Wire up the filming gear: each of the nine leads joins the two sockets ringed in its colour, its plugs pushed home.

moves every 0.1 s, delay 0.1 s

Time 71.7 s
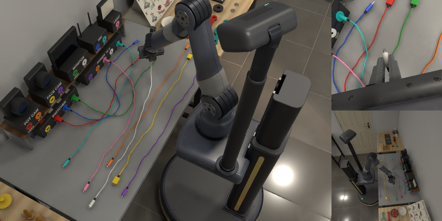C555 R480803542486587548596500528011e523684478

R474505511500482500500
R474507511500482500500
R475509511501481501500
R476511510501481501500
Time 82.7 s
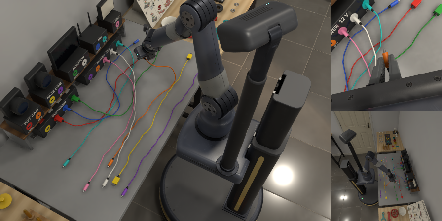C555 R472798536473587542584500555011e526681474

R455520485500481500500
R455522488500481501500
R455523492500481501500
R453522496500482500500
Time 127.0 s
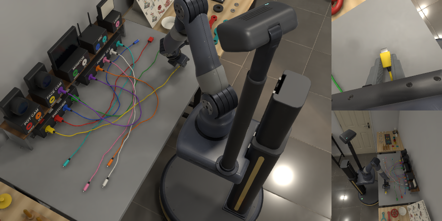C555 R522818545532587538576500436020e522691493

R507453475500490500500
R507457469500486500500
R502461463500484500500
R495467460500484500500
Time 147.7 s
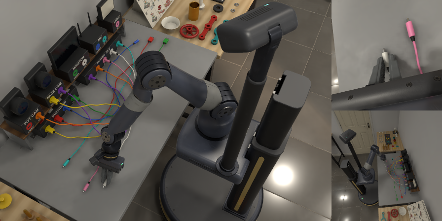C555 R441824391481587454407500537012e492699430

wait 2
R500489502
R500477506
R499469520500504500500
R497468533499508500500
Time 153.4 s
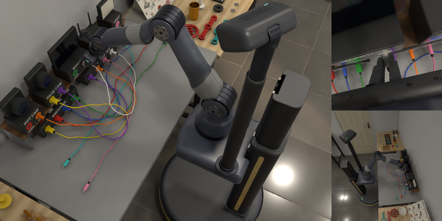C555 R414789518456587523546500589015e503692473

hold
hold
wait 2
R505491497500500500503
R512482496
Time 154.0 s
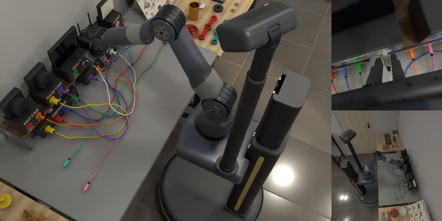C555 R414789518456587523546500589020e503692473

R523478500500504500500
R532481506500509500500
R533490511500513500500
R531501515500516500500
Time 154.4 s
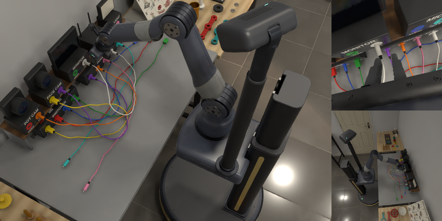C555 R425781518458587527554500584023e512686470

R528508518500518500500
R526510519500518500500
R525511520500518500500
R524511521500518500500
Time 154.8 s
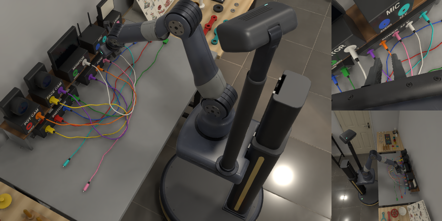C555 R437784526466587537574501567023e515684470

R523511523500518499500
R521512525500518499500
R519512526500518500500
R518512526500518500500
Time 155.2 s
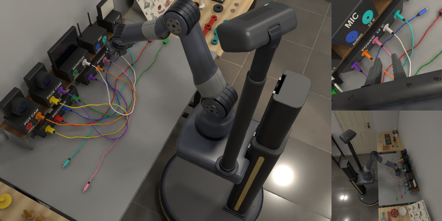C555 R445789535476587544588500547023e514686473

R517512527500518500500
R516512527500518500500
R514512528501518500500
R514511528501518499500
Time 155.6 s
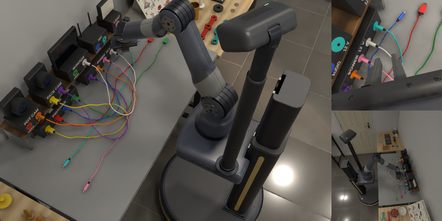C555 R453795549491587549598500518023e511690480

R513511528500518500500
R512512529500518500500
R510512530500518500500
R509511531500517500500
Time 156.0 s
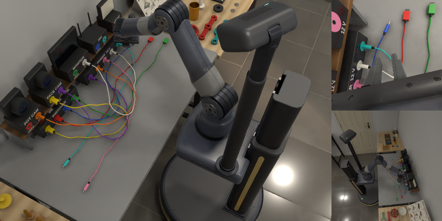C555 R458800562505587550600500490023e506696488

R507511531500517500500
R506512531500518500500
R505513532501517500500
R506515533501515500500
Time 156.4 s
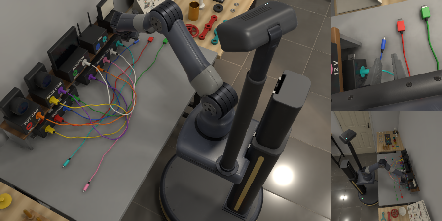C555 R461806576518587546593500464023e501707498

R505517527500510500500
R504517520
R502510510
R501503503501500500500
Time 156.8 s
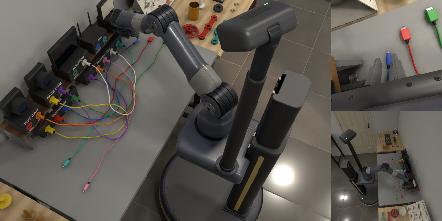C555 R463813586524587543588500453023e498719506

hold
R500499499
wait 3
R501499499
hold
hold
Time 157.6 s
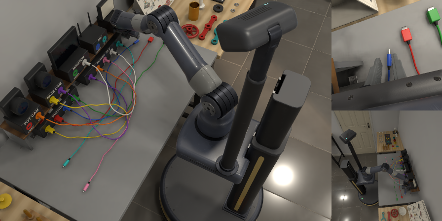C555 R463813586524587544588500453023e498720507

R500499499
hold
R501504499500499500503
R502513500500498500500
R502519500500498500500
R501519500
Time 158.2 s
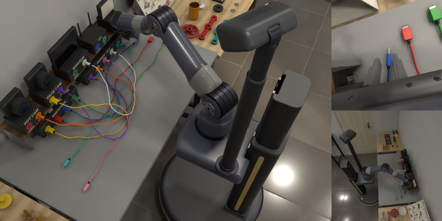C555 R463815586523587544589500454026e498721507

R501514499500499500500
R501509499
R501505499
hold
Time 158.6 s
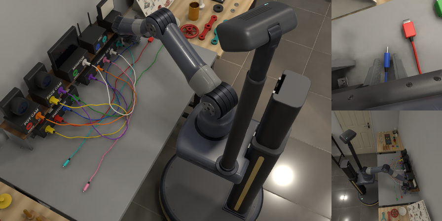C555 R463823586522587545590500456026e496724509

hold
R501500500500500500474
hold
hold
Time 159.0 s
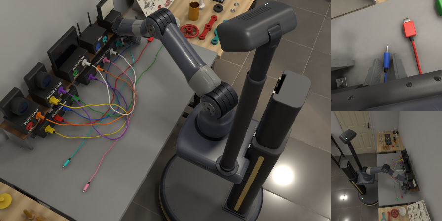C555 R463823586522586545590500456025e496724509

hold
hold
hold
hold
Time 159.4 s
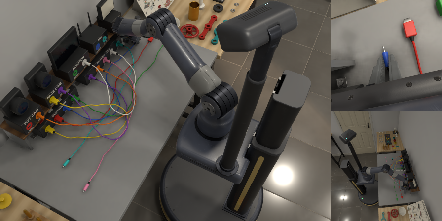C555 R463823586522587545590500456011e496724509

hold
R501488499
R503477497500499500500
R507468489500495501500
R511468480500490500500
R514473475500485500500
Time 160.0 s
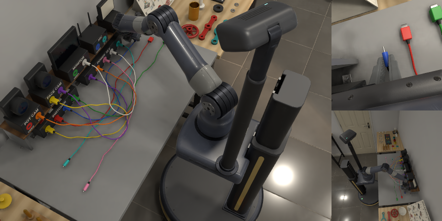C555 R464815584521587546591500459011e499717506

R515482473500483500500
R516488473500482500500
R516491472499482500500
R515491470499482500500
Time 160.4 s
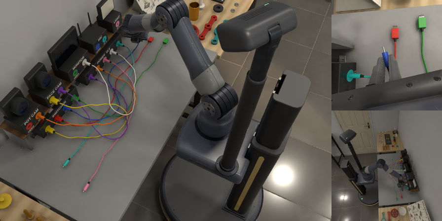C555 R470807573509586550598500482011e508701497

R511491469500482500500
R507491469500482500500
R503490469500482500500
R498489469500482500500
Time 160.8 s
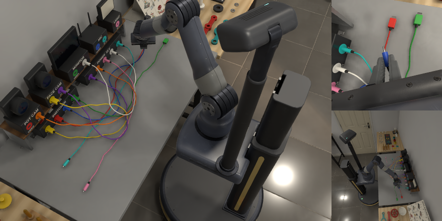C555 R475803560495586550599500510011e516691488

R493489470499483500500
R488489472499482500500
R484489475500482500500
R480488477500482501500
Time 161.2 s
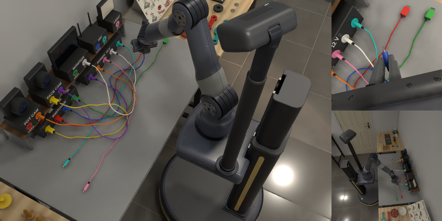C555 R473799548484587547594500533011e522685480

R477489479500482501500
R474490483500482500500
R472490487500482500500
R471491490500482500500
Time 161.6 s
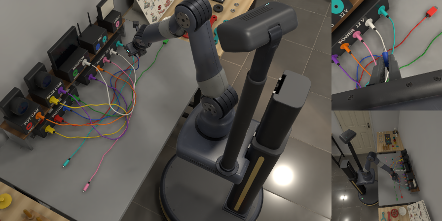C555 R462794538470586540580500560011e523683475

R470492492500481500500
R468493495500481500500
R467494499500482500500
R465495504500485500500
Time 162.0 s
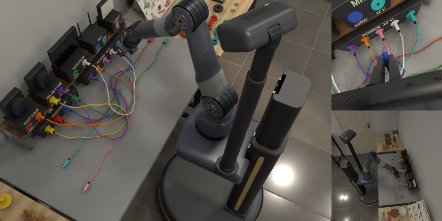C555 R450791534461587531563500578011e520684476

R465496508500490501500
R471498509500495501500
R480499508500498500500
R490499505
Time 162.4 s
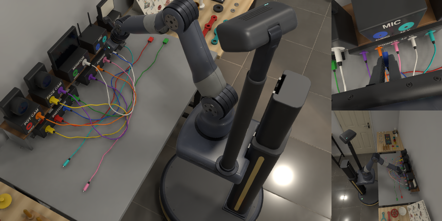C555 R434789537456587523546500589011e513689481

hold
hold
hold
hold
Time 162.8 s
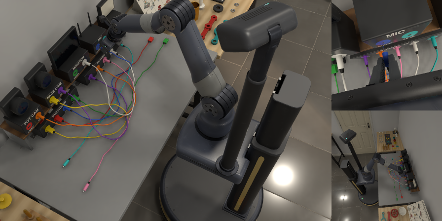C555 R431789538456587523546500589011e511690482

hold
hold
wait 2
R500499502
R499499504
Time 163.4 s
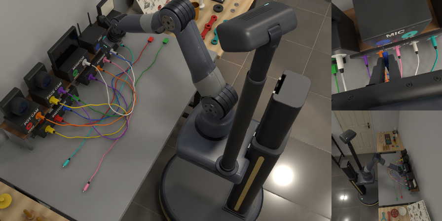C555 R431789539456587523546500589011e511690482

R496500504
R494500504
R493500503
R493499505
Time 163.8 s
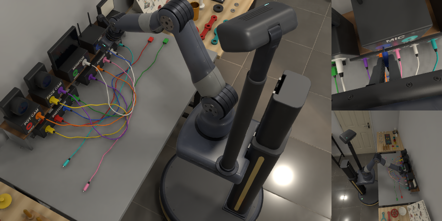C555 R429789540456587523546500589011e510692483

R493498505
R492498505
R490498506
R489497507
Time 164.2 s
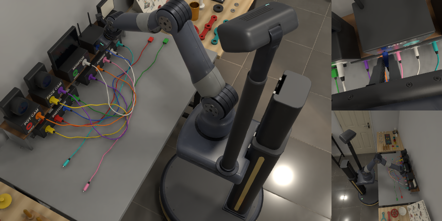C555 R427789541457588522546500589011e508693484

hold
hold
R497498503
R502499501
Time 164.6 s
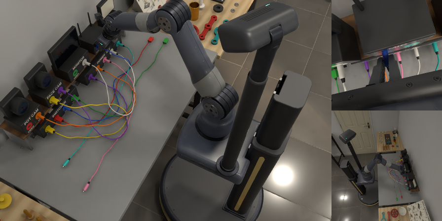C555 R426789541458588522546500589011e507694484

R503499500
R503499500
hold
hold
R502499500500500500510
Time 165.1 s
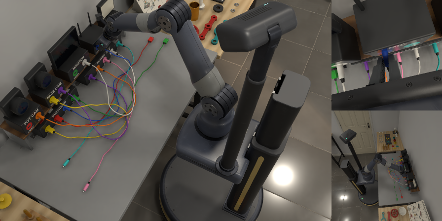C555 R426789541456587523546500589011e508693484

R502499500500500500509
hold
hold
hold
hold
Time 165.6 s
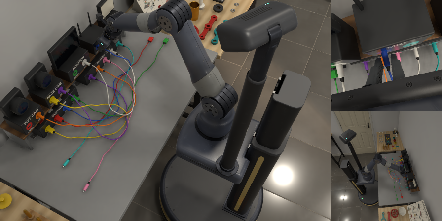C555 R427789541456587523546500589020e508693484

R506490497500500500508
R512482496500501500500
R524481502500505501500
R534486509500510500500
R536494514500514500500
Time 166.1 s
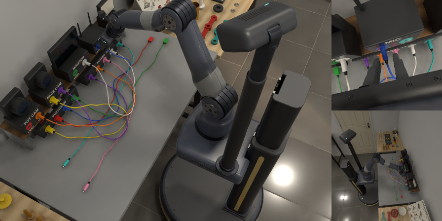C555 R432784541456587524548500587028e513689481

R532503517500517500500
R530508519500518500500
R528510518500518500500
R528511519500518500500
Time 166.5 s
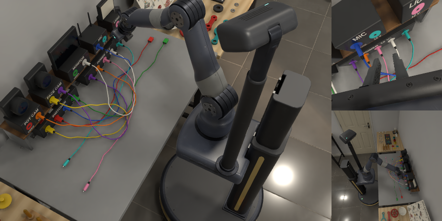C555 R446784548463587534568500573028e519686480

R527512519500518499500
R527513519500518499500
R528513519500519500500
R528512520500519500500
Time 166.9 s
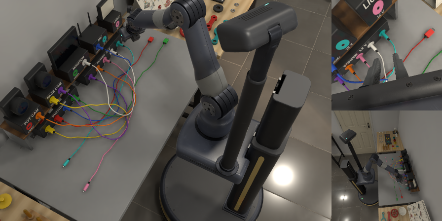C555 R458789557474587542585500552028e519687483

R527511520500518500500
R527512519500518500500
R527512519500518500500
R527513519500519500500
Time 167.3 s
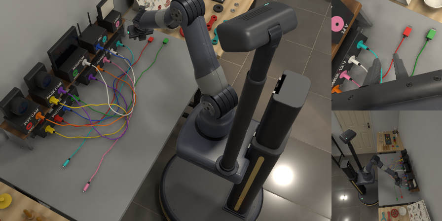C555 R470795565486587548596500526028e519689488

R528512520500519500500
R527512519500518499500
R527512519500518499500
R527513519500518500500
